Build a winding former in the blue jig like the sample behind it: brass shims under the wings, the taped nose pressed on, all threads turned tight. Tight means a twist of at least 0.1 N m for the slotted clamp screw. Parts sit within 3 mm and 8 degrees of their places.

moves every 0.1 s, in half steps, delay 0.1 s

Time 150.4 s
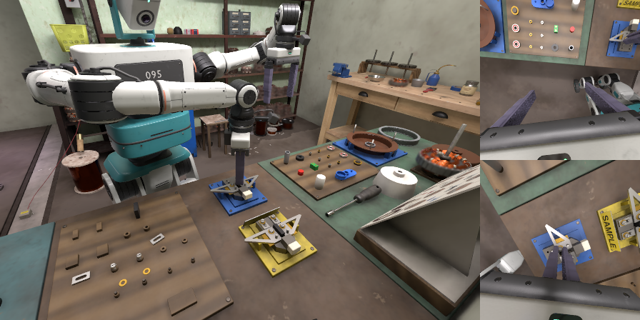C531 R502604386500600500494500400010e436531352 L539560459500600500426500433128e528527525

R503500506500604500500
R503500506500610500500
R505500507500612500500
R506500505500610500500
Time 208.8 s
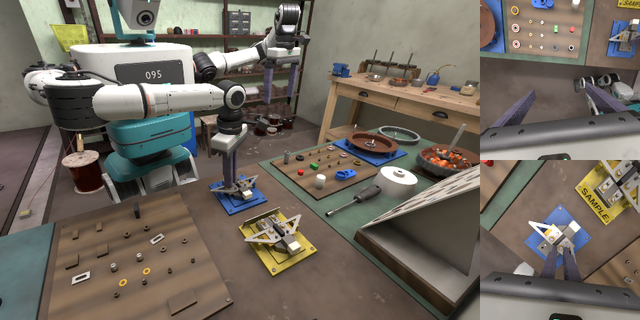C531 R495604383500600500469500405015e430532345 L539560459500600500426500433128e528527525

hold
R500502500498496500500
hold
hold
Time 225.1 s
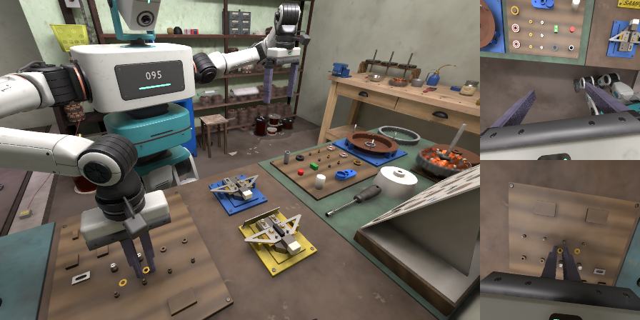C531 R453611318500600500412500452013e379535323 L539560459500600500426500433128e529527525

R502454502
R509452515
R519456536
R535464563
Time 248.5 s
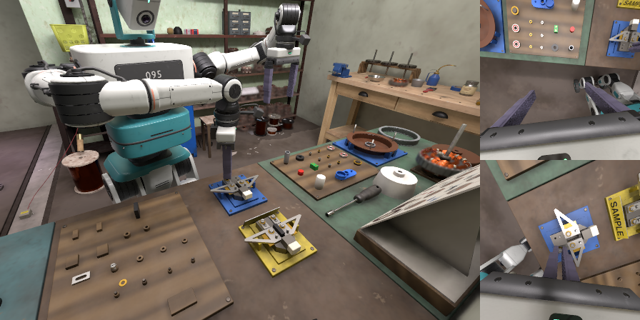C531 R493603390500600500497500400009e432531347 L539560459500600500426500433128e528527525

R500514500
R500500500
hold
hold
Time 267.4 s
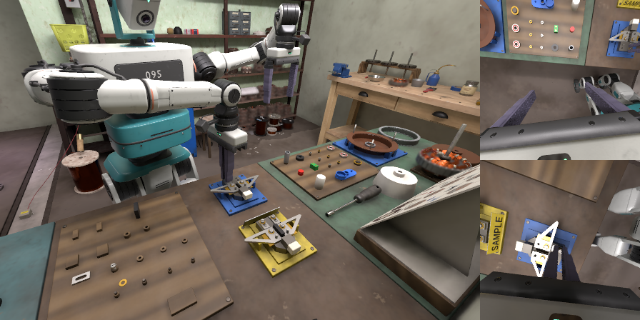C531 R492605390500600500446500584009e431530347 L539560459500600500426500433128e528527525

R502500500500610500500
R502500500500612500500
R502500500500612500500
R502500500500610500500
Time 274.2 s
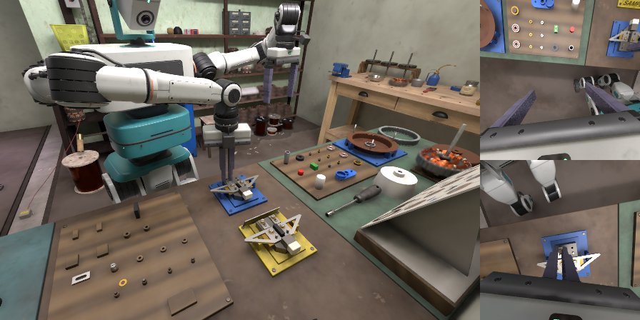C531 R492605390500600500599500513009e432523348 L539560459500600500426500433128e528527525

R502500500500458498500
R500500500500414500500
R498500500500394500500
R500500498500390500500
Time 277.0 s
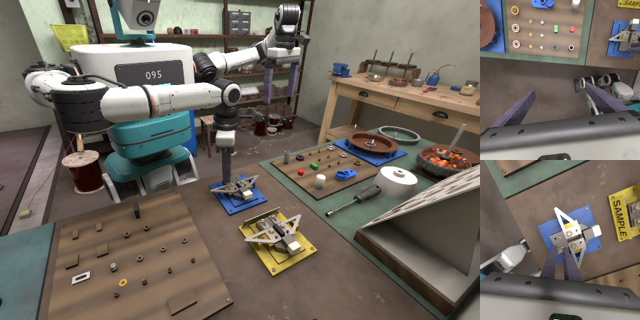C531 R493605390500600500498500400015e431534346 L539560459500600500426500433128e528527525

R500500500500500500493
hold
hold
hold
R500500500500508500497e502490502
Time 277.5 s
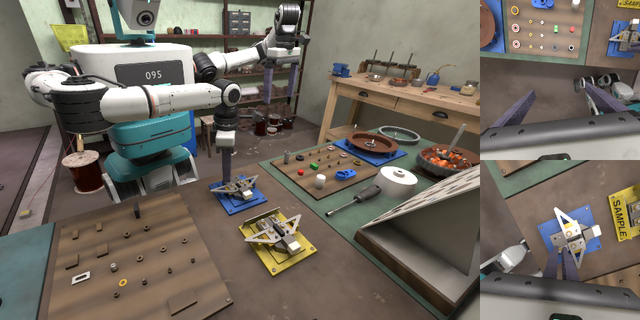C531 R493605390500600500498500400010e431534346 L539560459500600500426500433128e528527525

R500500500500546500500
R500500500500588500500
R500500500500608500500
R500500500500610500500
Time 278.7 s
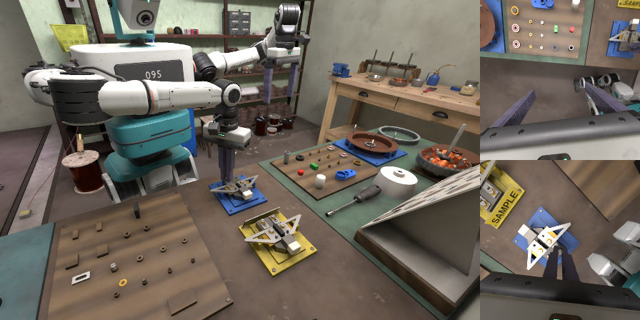C531 R492605390500600500416500554010e432530347 L539560459500600500426500433128e528527525

R502500500500612500500
R502500500500610498500e500486502
R502500500500610498500
R502500500500612500500
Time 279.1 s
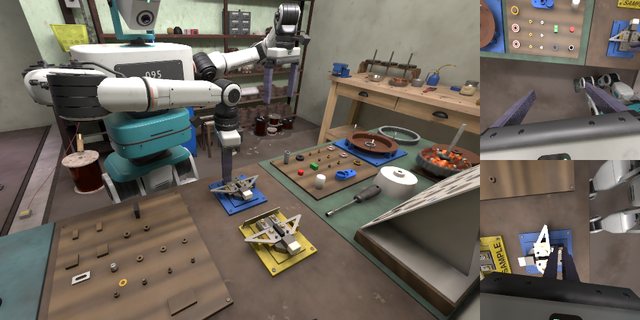C531 R492605390500600500484500599010e432529347 L539560459500600500426500433128e528527525

R502500500500612500500
R502500500500610500500
R502500500500610500500
R502500500500610500500
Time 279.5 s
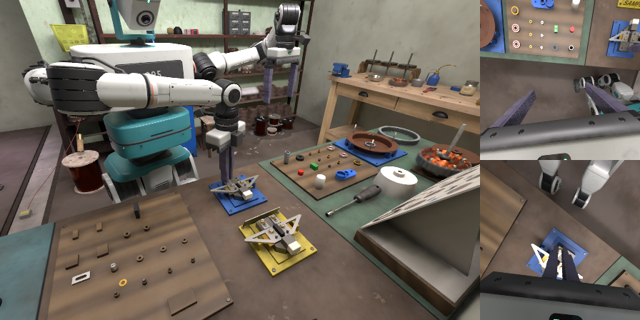C531 R492605390499600500563500578010e432526348 L539560459500600500426500433128e528527525

R502500500498610498500
R502500500498604500506
R502500500500564500500
R502500500500512500500
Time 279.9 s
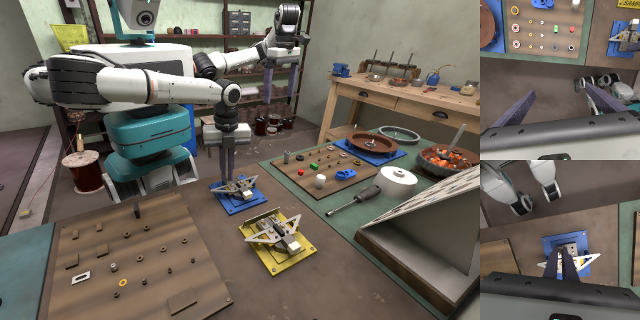C531 R492605390499600500599501512010e432524348 L539560459500600500426500433128e528527525

R502500500500456498500
R500500500500414500500
R498500500500394500500
R498500500500390500500
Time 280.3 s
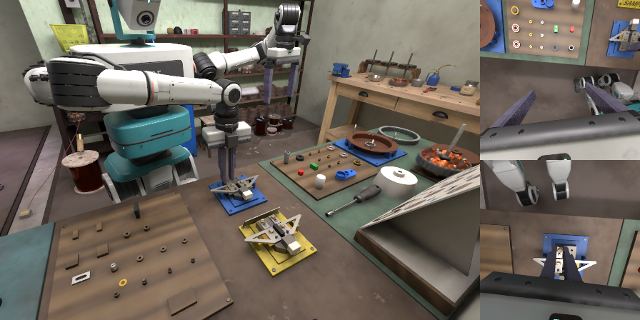C531 R493605390500600500586500550016e432525348 L539560459500600500426500433128e528527525

R500500500500390500500
R500500498500390500500
R500500500500390500500
R500500500500390500500
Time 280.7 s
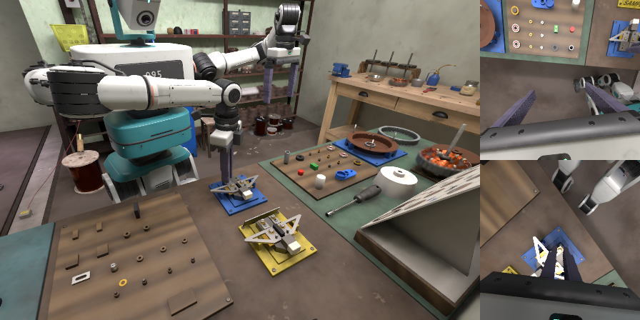C531 R493605390500600500521500598016e432528347 L539560459500600500426500433128e528527525

R500500500500388500500
R500500500500388500500
R500500500500390500500e500502500
R500500500500390500500
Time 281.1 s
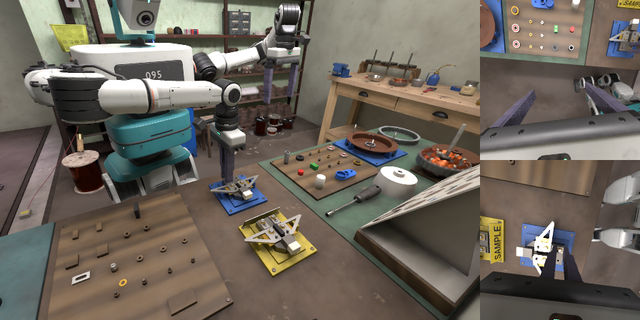C531 R493605390500600500441500581016e432530347 L539560459500600500426500433128e528527525

R500500500500390500500
R500500500500390500500
R500500500500390500500
R500502500500390500500
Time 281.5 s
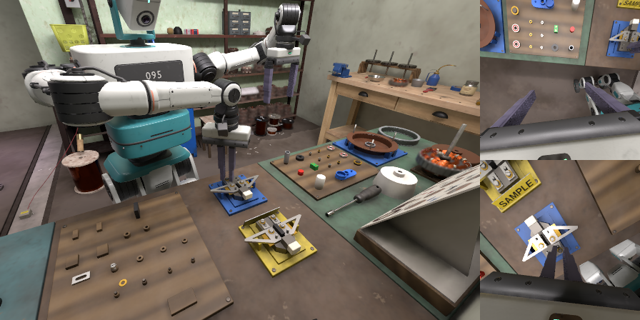C531 R493605390500600500401500510016e431531347 L539560459500600500426500433128e528527525

R500502500500388500500
R500500500500388500500
R500498500500390500500
R500500500500390500500
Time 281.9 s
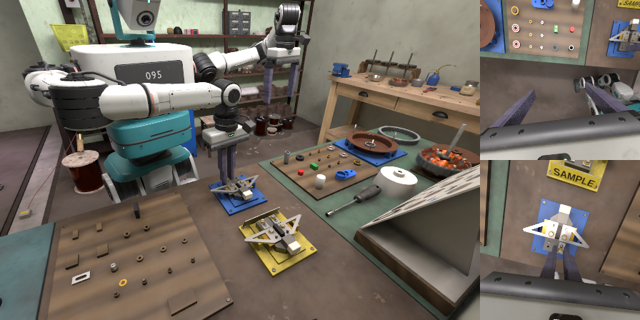C531 R493605390500600500426500433016e431533346 L539560459500600500426500433128e528527525

R500500500498390500500
R500500500498398500500
R500500502500436500500
R500500500500476500500
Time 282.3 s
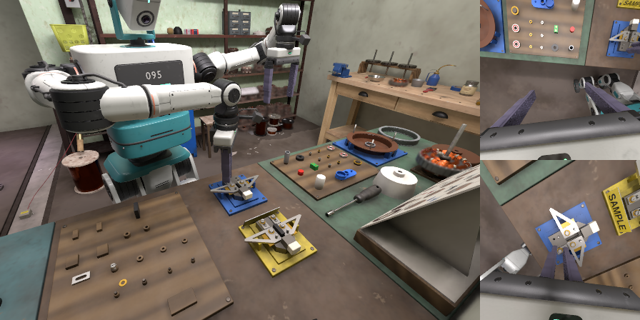C531 R493605390500600500493500400016e431534346 L539560459500600500426500433128e528527525

hold
hold
R500500500500502500484
hold
hold
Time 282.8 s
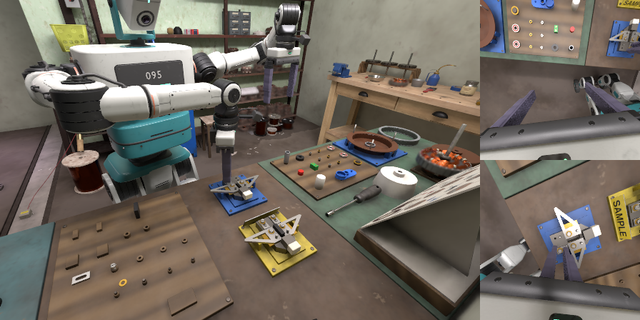C531 R493605390500600500498500400016e431534346 L539560459500600500426500433128e528527525

hold
hold
hold
R500500500500508500500
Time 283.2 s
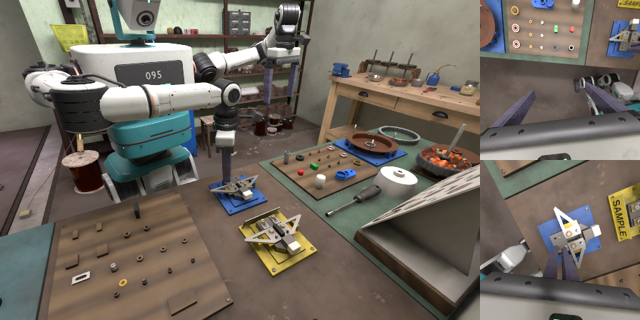C531 R493605390500600500497500400009e431534346 L539560459500600500426500433128e528527525

R500500500500546500500
R500500500500588500500
R500500500500606500500e502492502
R500500500500610500500
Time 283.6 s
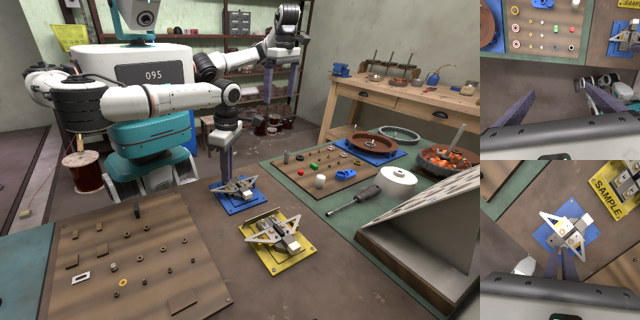C531 R493605390500600500454500411009e431533346 L539560459500600500426500433128e528527525

R500500500500610500500
R500500500500610500500
R500500500500610500500
R500500500500610500500
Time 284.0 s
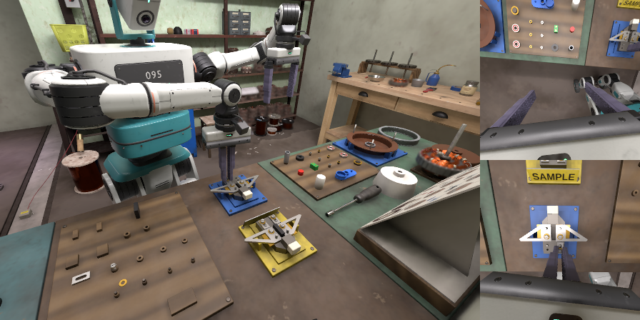C531 R492605390500600500403500474009e432532347 L539560459500600500426500433128e528527525

R502500500500610498500
R502500502500612498500e498488500
R502500500500612498500
R502500500500610498500
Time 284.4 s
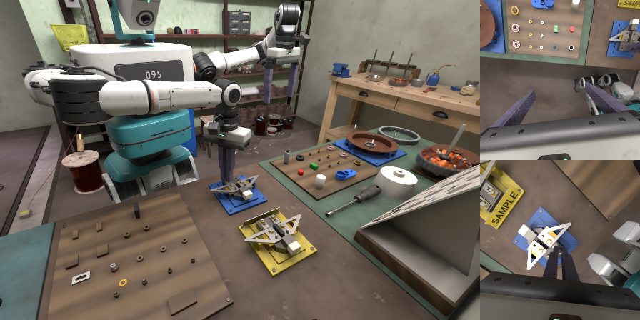C531 R492605390500600500416500555009e432530347 L539560459500600500426500433128e528527525

R502500500500610498500
R502500500500610500500
R502500500500612500500
R502500500500612498500
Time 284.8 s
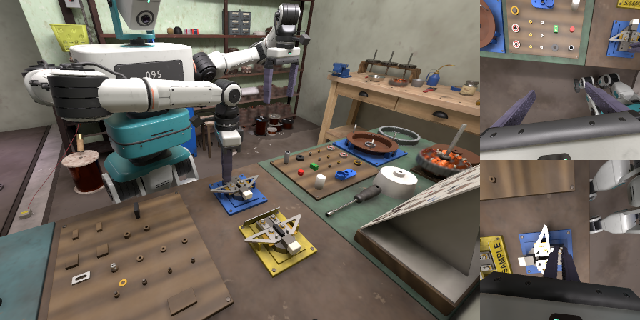C531 R492605390499600500484500599009e432529347 L539560459500600500426500433128e528527525

R502500500500610498500
R502500500500610500500e502486504
R502500500500612500500
R502500500500612500500
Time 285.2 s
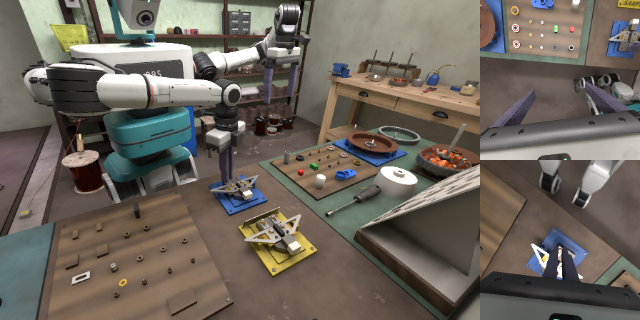C531 R492605390500600500563500578009e432527347 L539560459500600500426500433128e528527525

R500500500500610500500
R500500502500612500500
R500500502500612500500
R502500500500604500500
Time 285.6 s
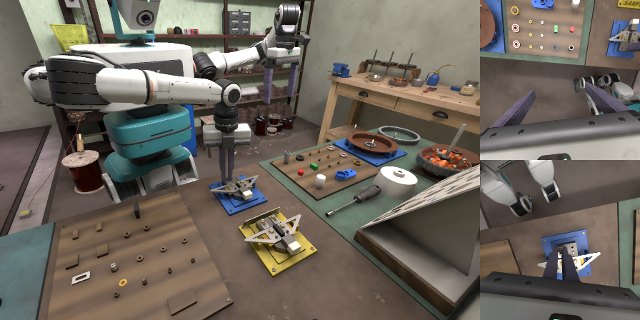C531 R492605390500600500600500506010e432524348 L539560459500600500426500433128e528527525

R502500500500566500500
hold
hold
hold
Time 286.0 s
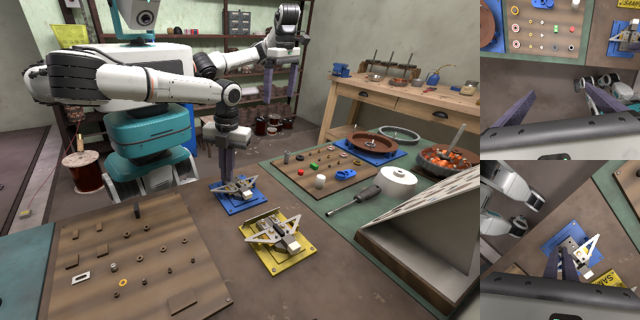C531 R492605390500600500594500467009e432523349 L539560459500600500426500433128e528527525

R500500500500500498510
R500500500500500498506
R500500500500500500500
hold
hold
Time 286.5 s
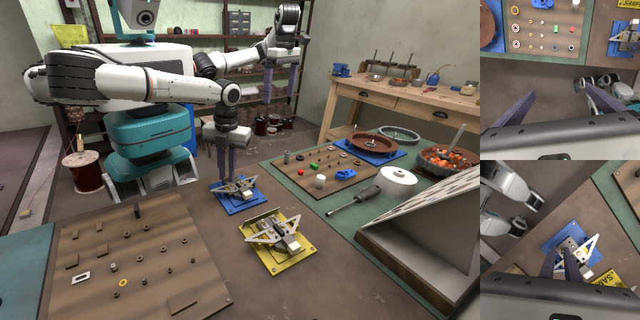C531 R493605390500600500594500467019e432523349 L539560459500600500426500433128e528527525

hold
hold
hold
R500500500500454500500
R500500500500406500500
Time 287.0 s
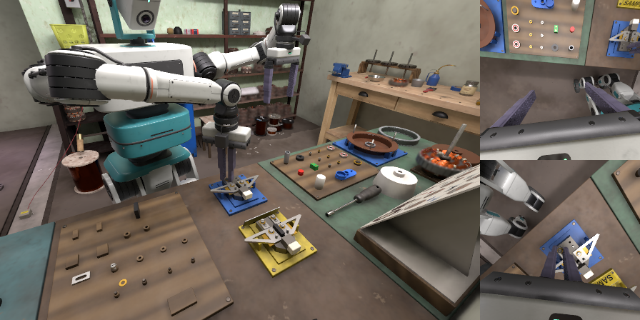C531 R492605390500600500596500471015e432523349 L539560459500600500426500433128e528527525

R500500500500390500500
R500500498500390500500
R500500498500390500500
R502500500500390500500
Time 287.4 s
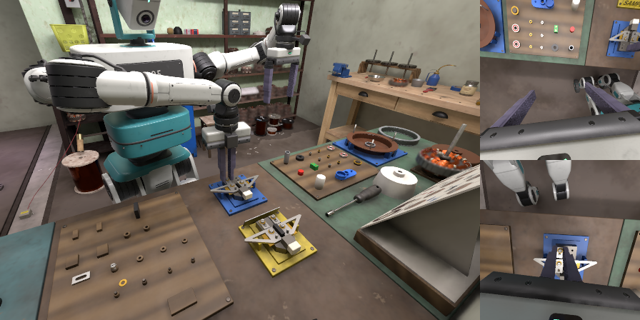C531 R492605390500600500586500550015e432525348 L539560459500600500426500433128e528527525

R500500500500390500500
R500500500500390500500
R500500500500390498500
R500500500500396498500
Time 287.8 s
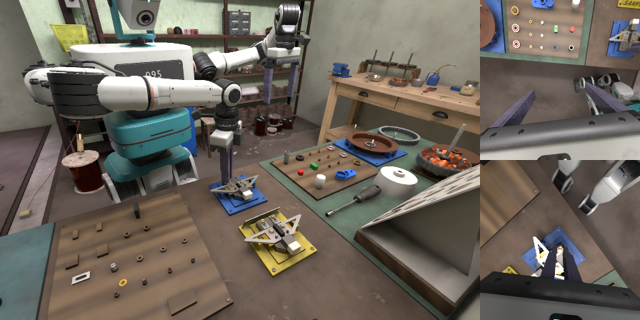C531 R493605390500600500521500598015e432528347 L539560459500600500426500433128e528527525

R500500500500434500500
hold
hold
R500500502500500500485
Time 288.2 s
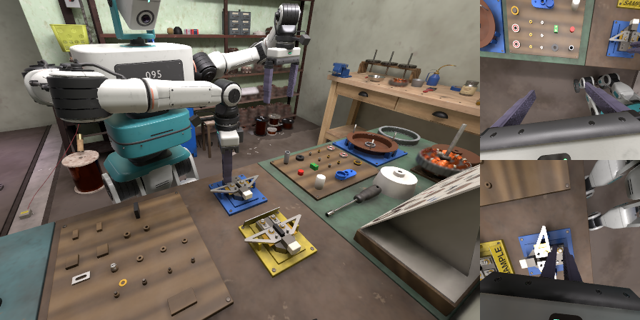C531 R493605390500600500481500598015e431529347 L539560459500600500426500433128e528527525

hold
R500500500
hold
hold
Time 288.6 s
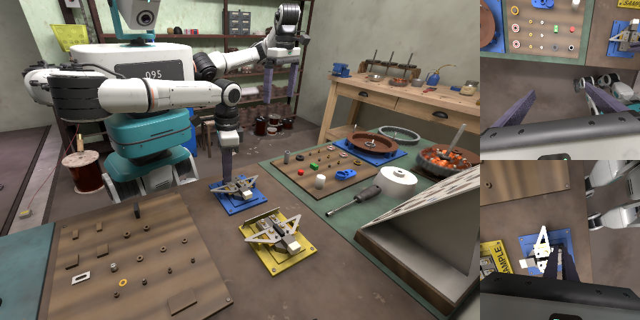C531 R493605390500600500481500598009e432529347 L539560459500600500426500433128e528527525

hold
R500500500500508500500
R500500500500548500500e500488502
R500500500500590500500
R500500500500608500500
